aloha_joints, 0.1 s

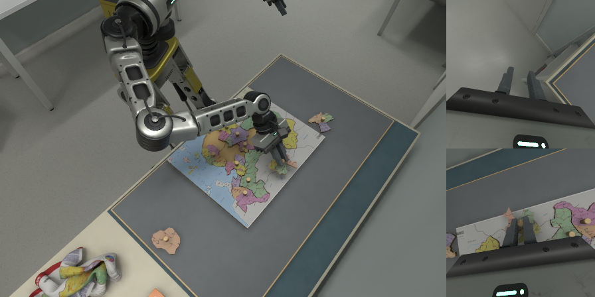R joints 78 49 -92 99 -137 73 83, 564 -277 78, 55 -25 -80, -40 -91 0, 12. L joints -6 52 12 139 -143 96 45, 380 361 124, 55 18 -82, 31 -95 0, 30. Torso joints 408. Base. Camera 564 -756 917, -19 47 -86, 93 36 -1
[-0.112, 0.906, 0.204, 2.426, -2.492, 1.682, 0.790, 0.27, 1.360, 0.854, -1.603, 1.724, -2.389, 1.280, 1.455, 0.11, 0.408, 0.000, 0.000, 0.000]

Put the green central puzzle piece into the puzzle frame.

[-0.112, 0.906, 0.204, 2.426, -2.492, 1.682, 0.790, 0.27, 1.327, 0.945, -1.604, 1.941, -2.440, 1.388, 1.587, 0.00, 0.408, 0.000, 0.000, 0.000]
